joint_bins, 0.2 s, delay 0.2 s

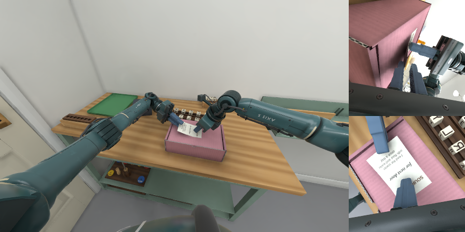R joints 83 26 -85 89 -95 64 -2, 531 -3 94, 20 42 -88, 90 -43 0, 0. L joints 67 15 -49 32 -59 105 0, 541 79 107, -43 -85 -30, -2 -33 94, 13. Torso joints 350. Base. Camera 114 17 473, 79 16 -60, 20 -98 0

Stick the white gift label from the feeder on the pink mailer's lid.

128 128 128 128 128 128 128 1 131 133 129 124 129 136 126 31 128 128 128 128
